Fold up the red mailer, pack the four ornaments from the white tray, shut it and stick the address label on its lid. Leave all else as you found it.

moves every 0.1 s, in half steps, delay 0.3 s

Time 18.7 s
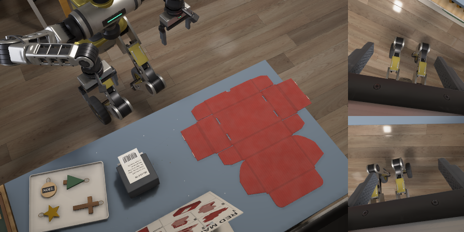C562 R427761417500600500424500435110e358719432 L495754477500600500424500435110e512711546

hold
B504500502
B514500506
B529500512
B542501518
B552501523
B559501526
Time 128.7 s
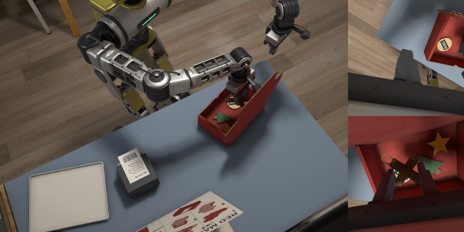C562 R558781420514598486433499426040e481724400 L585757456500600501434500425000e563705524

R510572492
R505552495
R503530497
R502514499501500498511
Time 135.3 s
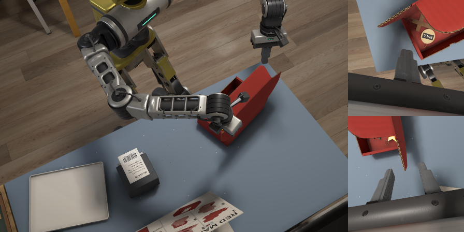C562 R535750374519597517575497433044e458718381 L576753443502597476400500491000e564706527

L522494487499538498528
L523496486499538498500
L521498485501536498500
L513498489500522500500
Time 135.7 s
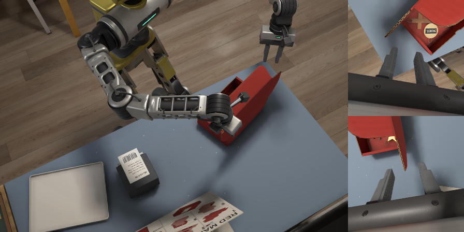C562 R535750374519597517575497433044e458718381 L582751441495597475403501523043e564708523

L504500495500508500500
hold
hold
L508500492499516498500e501498488
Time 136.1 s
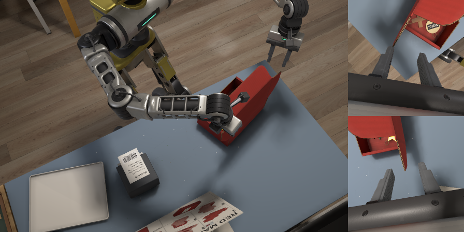C562 R535750374519597517575497433044e458718381 L585750439491597476409502542043e564709518

L516498486499532498500e498500468
L519498483498538499500e493504457
L519500483498536499500
L511498489498522499500
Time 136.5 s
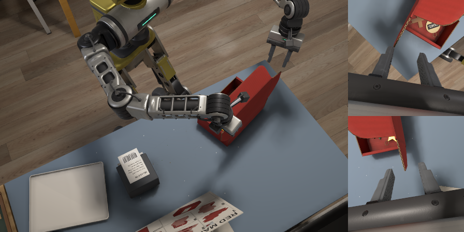C562 R535750374520597517575497434044e457717381 L587750438490597476413503550043e564709515

hold
hold
L502500501
hold
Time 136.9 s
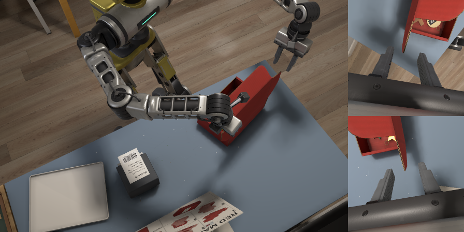C562 R535750374519597517575497433044e457717381 L590750435485596478425503566043e563711509

hold
R499520510497504497496 L495522496499502498496
R497542518495506495490 L489542493497502495490
R500548515 L491548493
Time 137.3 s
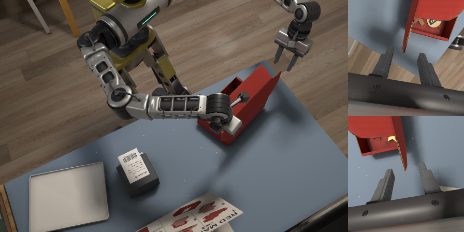C562 R535750374519597517575497433044e457717381 L590750435485596478425504566043e563710509

R506542508501502498466 L494540492499500498466
R507528504 L498528493
R503514503 L499514498
L499514498
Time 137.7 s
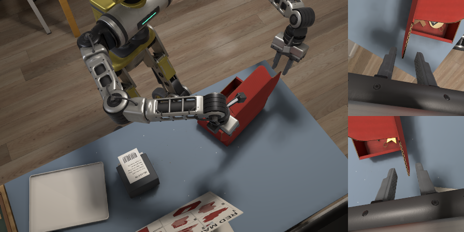C562 R535758377522596515573494432019e454722378 L588758434487596477426506567019e564714511

R504514501499502502500 L499514498501498502500
R500514506502514501500 L494516500499486502500
R495514511502528501500 L489516503499472504500e505494528
R494514515502536499500 L486516505499464504500
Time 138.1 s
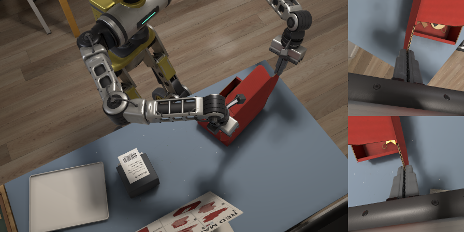C562 R536759377523596514572493431002e453722378 L588759434488596476426508567002e564715511

R494514515502536499500 L484516504497462503500
R496514515502536499500e481498493 L484516504497462503500
R495514517502536499500e481492495 L482516503497464503500
R495514519502536499500e483496495 L482516503498464501500
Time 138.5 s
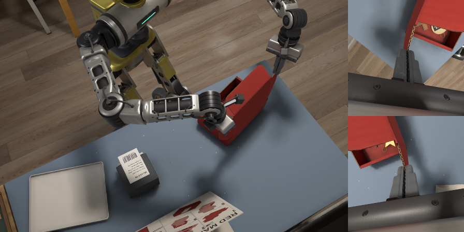C562 R534759379527596510559492420002e450723376 L586759435492596473415508553002e565713516

R495514519502536499500 L482516503498462501500
R495514519502536499500 L481516503497462503500
R497514520501536498500 L481516501496462501500
R496514522501536496500 L481516501496464501500
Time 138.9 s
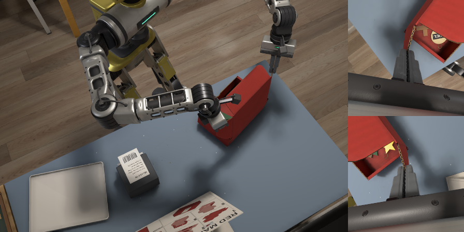C562 R533760382532595503535491407002e444722375 L583759436500595468404510528002e566712524

R496516522501536496500 L481516501494464500500
R498516522501536496500 L481516501494464500500e496486507
R498516522504536495500 L482516499493464502500
R499516520502534494500 L482516499493464502500
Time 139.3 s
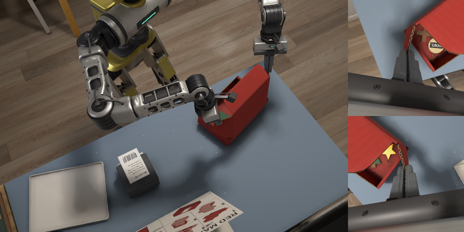C562 R531760385537593493508489401002e442721374 L579760437510593465401511500002e566710528

R499516520502534492500 L482516499491462502500
R500516521502536492500 L480516499491462502500
R500518521503536490500e513498504 L482518497489464501500
R503518519503534490500e515498504 L482518497489464501500
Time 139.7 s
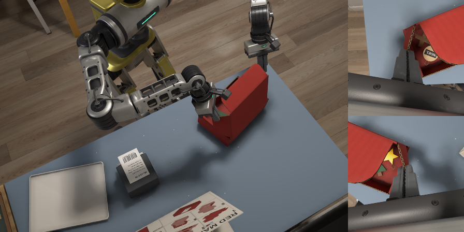C562 R530762390540590481477490403002e442721374 L574762438522590462405510470002e565707531

R503518519503534488500e517502505 L482518497487464501500
R503518519503534488500 L483518495487464501500
R503518519502534486500 L485518496485466500500
R503518519504534487500 L485518496485466502500
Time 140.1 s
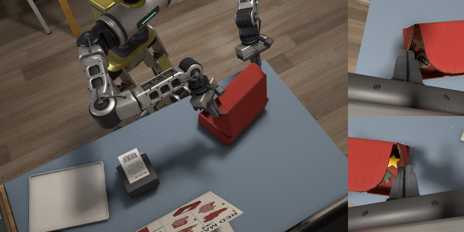C562 R530763394542586471455493411002e444720375 L571763438532586461415507448002e565706530

R501520519502532484500 L484518498483468502500e498500477
R495528517493522479500 L482526503481478493500
R487534517484510477500 L482534512478488482500
R485538517480504476500 L483538516477496477500
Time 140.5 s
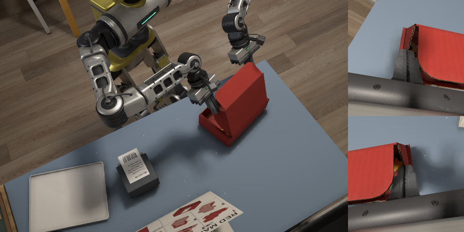C562 R530765398543581460433500426002e449722376 L567765437543581460431500427002e564706527

R483540516480502476500 L483538516477500477500
R484540514478498475500e512530503 L486538515478502475500
R485540510475496477500e512530508 L488538513478502473500e508546479
R488538507476496481500 L491536510480504474500
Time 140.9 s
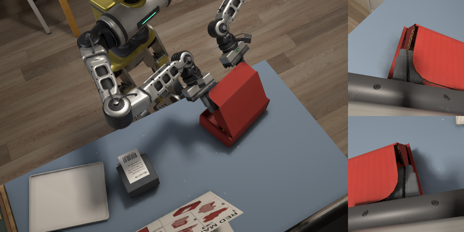C562 R528770401553566447426505433002e452726377 L563770439557566452439495421002e565709524

R488536507476496481500 L493532509482506474500e505556483
R490534506476494483500 L495530509484506475500e504570493
R491530504477494485500 L496528507488504476500
R496520501 L499518504494502486500e500542500
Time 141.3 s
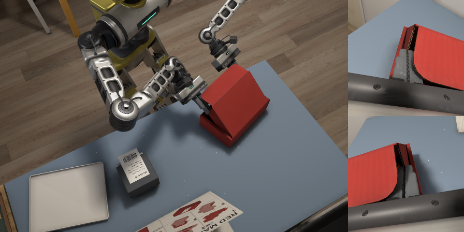C562 R525778404564545438429505430002e455733378 L560778442567545441436495423002e567720521

R498508499497500497500 L500504500497502495500
L500500500
hold
R500502500 L501500498500500500513
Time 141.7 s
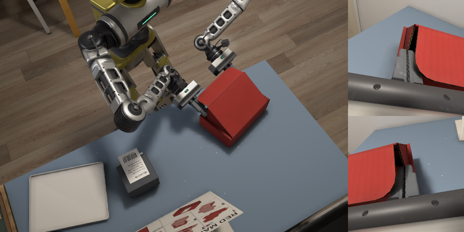C562 R524783405571528435432502427002e458739380 L560784443571528435433498426002e568732520

L505500497
L507498496e503506513
L493494509e504520524
L483492524500498500500e502530530
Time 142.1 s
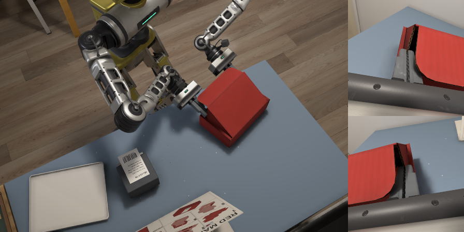C562 R524783405570527435432502427002e458739380 L560784443571527435433499426007e568732520

L498494539500488500500e500530529
L523494544502478501500e501516527
L528486533511492497500
L519474515522512494500
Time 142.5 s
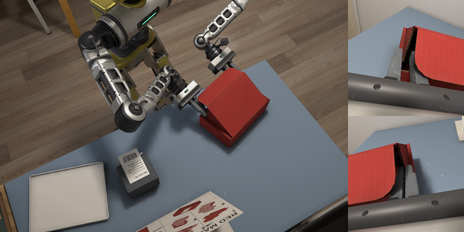C562 R524783405570527434432502427002e458739380 L558782446572528436434499425015e568737525

L516468502529522493500
L518466495528524495500
L519466493528524495500
L512466493528524495500
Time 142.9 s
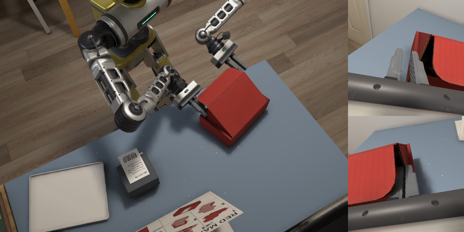C562 R524783405570527434432502427002e458739380 L563779452574531441436506423015e569734532

L504466493529524493500e488444528
L496464493529524493500
L488468492528524495500
L481470493528524495500
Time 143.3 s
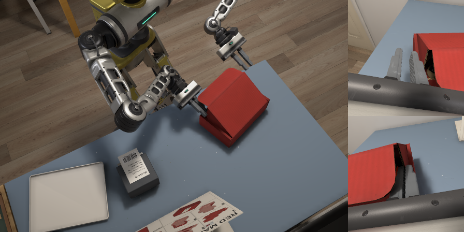C562 R524783405570527434432502427002e458739380 L566772451565541436424524439015e567722542

L477474487529524493500
L476476483531524494508
L475480479531524494500
L476482475528522495508
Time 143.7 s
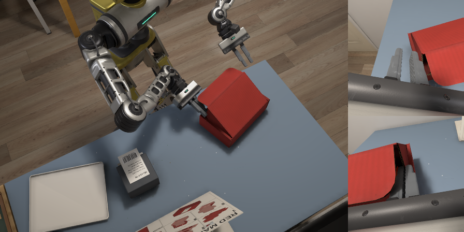C562 R524783405570527434432502427002e458739380 L564765450555553435417538460015e564711545

L476486475528522495500
L474488474529524493508e480450459
L472492474529524493500e477452454
L472498474528524495508
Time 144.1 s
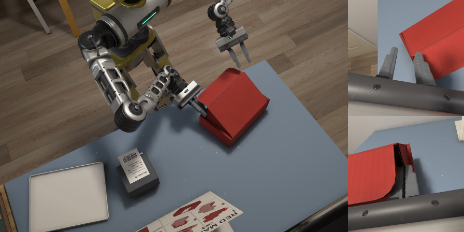C562 R524783405570527434431502427002e458739380 L559760445547564439414548485031e562701540

L472504474528524495500
L472508474529524493507
L470510475529524493500
L471514477528524495508
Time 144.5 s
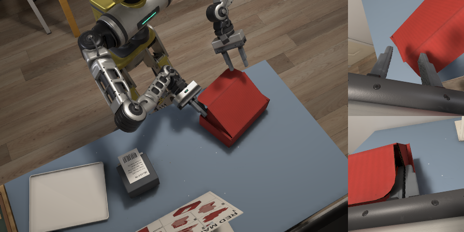C562 R524783405570527434431502427002e458739380 L553759440539575446415552511047e557691531

L470518479528524495500
L470518479529524493508
L472518480529524493500
L474520480526522495500
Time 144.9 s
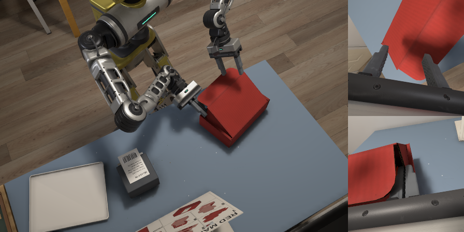C562 R524783405570527434431502427002e458739380 L547761434534583457422551536062e554687520

L488524484518514497500
R500502500500500500513 L501528490e496508476
R504502499 L505520495
R506500500
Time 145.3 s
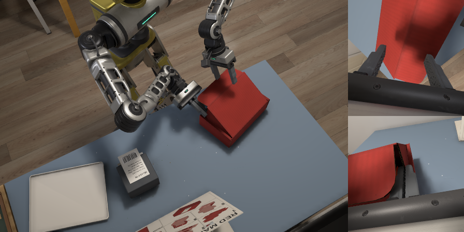C562 R524783405570527434431502427002e458739380 L540765430531590469432544559070e551688508

R493492509502502501500
R475488516
R463492500500514500500e502506501
R459496474499522502500e493504496
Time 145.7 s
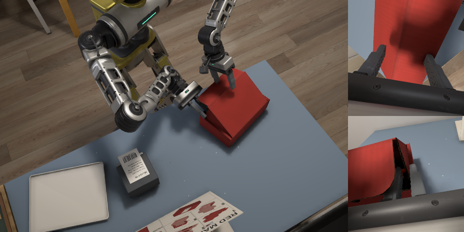C562 R524784405570527434431502427015e459739381 L541769429531591471434542562070e550689504

R474496468499506510500
R490496475499484518500
R499494481500474523500
R500494484500472523500
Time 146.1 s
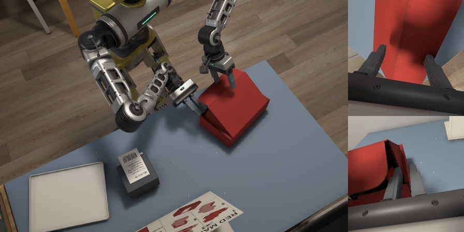C562 R517782404564528429425501433015e458740380 L541769429531591471434542562070e550689504

R500496484502470523500e435446480
R502496484502470523500e436444484
R502496484502470523500e436454491
R503498482500470523500e432470492
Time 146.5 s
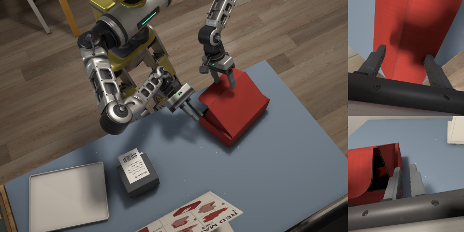C562 R516781399569538439437490423015e447731375 L541769429531591471434542562070e550689504

R505500483500470523500e437482495
R507498483502472523500e445482497
R509500484502472523500e458480501
R510502486502470523500e468484502
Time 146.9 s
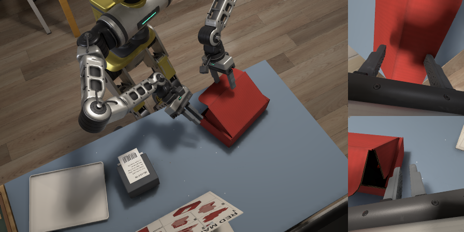C562 R517780396573551455458482411015e433722372 L541769429531591471434542562070e550689504

R512504487500470523500e481486503
R513504485500470523500e493482504
R513506485499470525500e499484502
R512504487499470525514e508486502
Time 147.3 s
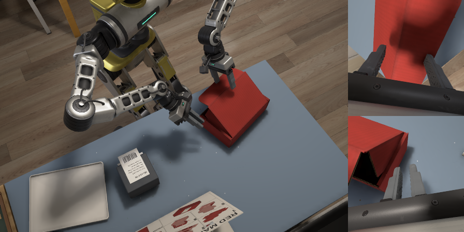C562 R519780392571565473485477404015e422717372 L541768429531591471434542562070e550689504

R513506489500470523500e516490502
R515506490502470523525e522492502
R515508492502470523500
R514508495500472521500
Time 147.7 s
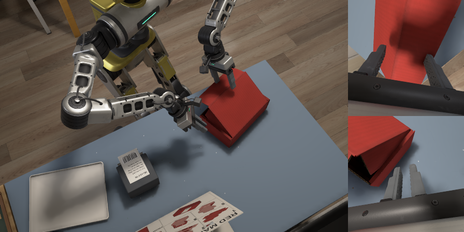C562 R521782389563577488510476403028e424714373 L541769429531591471434542562070e550689504

R509504498500482515500
hold
hold
hold
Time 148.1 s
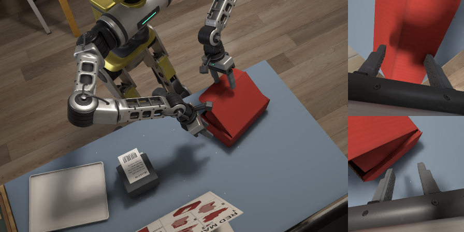C562 R524783387552585499531480407042e429713373 L541769429531591471434542562070e550689504

hold
R508504502500488508514
R515508506499476518527
R518510511500472523500
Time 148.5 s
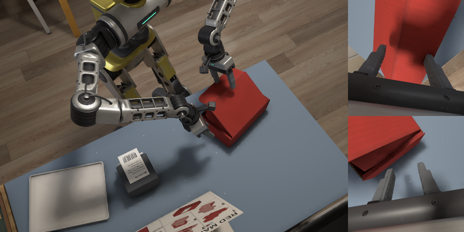C562 R525783387550587501534481408042e430713373 L541769429531591471434542562070e550689504

R515510514500470523514
R512508518500470523500
R509508519502470523513
R509508519502472523500e557500520
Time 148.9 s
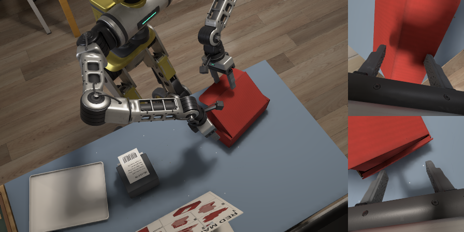C562 R527785389538592508551486415081e437713374 L541769429531591471434542562070e550689504

R508510517500474521500
R507514512498482514500
R503524505 L502502501
R500526500500500500500 L505514497
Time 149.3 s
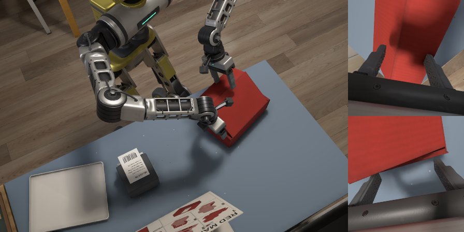C562 R529786393519597515569498428096e448715377 L541769429531591471434542562070e550689504

R498526499 L508528492
R498528499 L511536489
L514532487
L516526486
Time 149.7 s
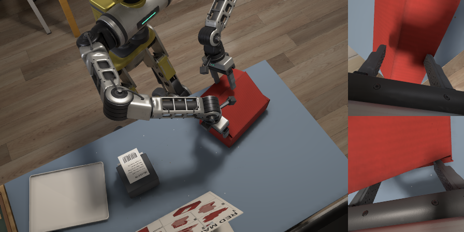C562 R530788394515598516573500432095e453716379 L541771428531590471434543562070e551690503

L517522484
L517518484
L517512484
L517508484
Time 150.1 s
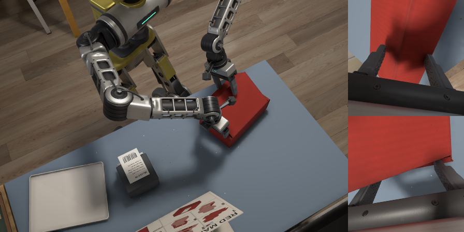C562 R530788394515598516573500432096e453717379 L544777426531591471434542562070e552694501

L516506486e498502493
L513510489e498502493
L508514492e500504494
L505520495
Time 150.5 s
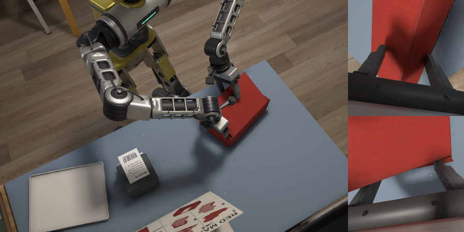C562 R530788394515597516573500432096e453717379 L546778424531591471434542562070e552696499

L502518499500500500490
L494512507506500508500
L489506511513500514500
L486508515521500520506
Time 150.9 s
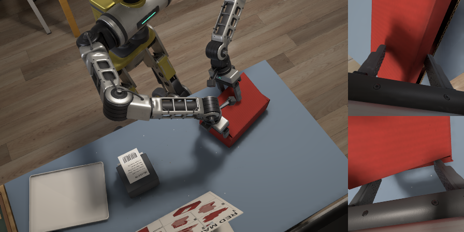C562 R530788394515597516573500432096e453716379 L547781423531591471434542562070e552697498

L484510514526500526522
L484512514525500530500
L483514516524500527500
L484524514517500519500e501518488
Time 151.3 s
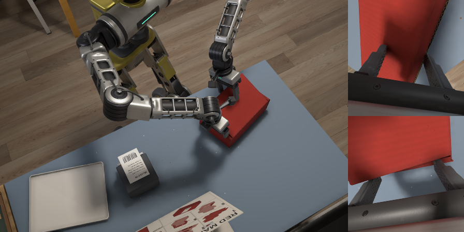C562 R530788394515597516573500432096e453716379 L545782425521596482430528566082e553699498

L490528508e499512489
L495532503
L498534501
L500524500
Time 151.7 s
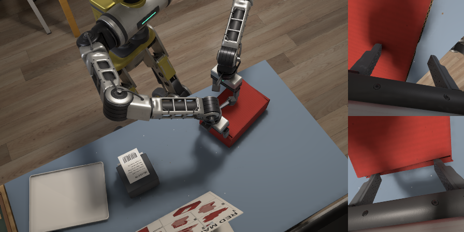C562 R530788394515597516573500432096e453716379 L542786428505600495427508568084e555705496

hold
hold
R498506499 L501482498
R494488498498500501460 L502462499502498501500
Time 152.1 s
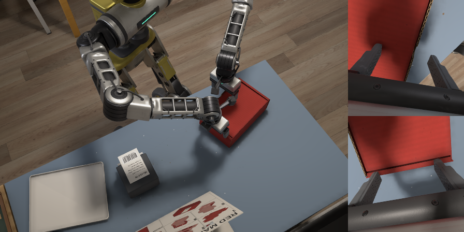C562 R530788394515597516573500432096e453717379 L541790428505600495427508568084e555707495

R475480493491500495460 L510462494498484499500
R452478487485502486460 L517476492496470501500
R433484479479502480463e408466479 L521486491495462503500e498490501
R423486477475500477500e397470484 L522490489495462503500e496488501
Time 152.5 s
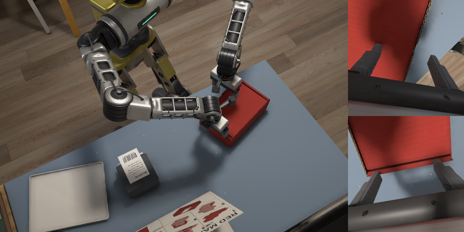C562 R530787393515598515573499432078e452716379 L542785428505600495426507567084e555705496

R421484478475500477500e389482488 L521492491496462501500
R419484478475500477500e380510490 L521492491496462501500
R419482478474500474500e375534495 L521490491496462501500
R419482478474500474500 L521490491496462501460
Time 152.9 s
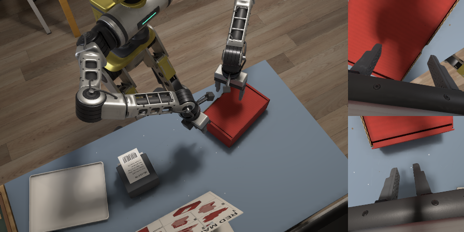C562 R515783389530595499571477434026e434710375 L546782426505600493411508544084e555703497

R421484478475500477500 L521490491493462502460
R422486474475500477500e366570534 L521490491493462502460
R432490452473500476500 L521490491496462501460
R439494429473500476500 L519490491496464501461
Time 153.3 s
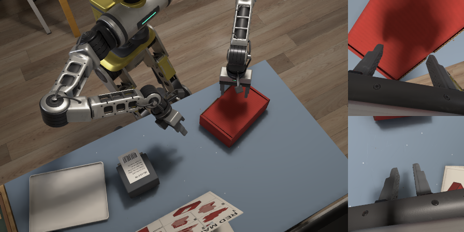C562 R495779384549585480563449441026e401718375 L551780424507599491401508513048e554702497

R435498426475500477500 L521492491496464501500
R422500435475500477500 L523492492495462503500
R412502449475500477500 L521490491495462503500e493492494
R406504466477500477500 L521490491496462501500
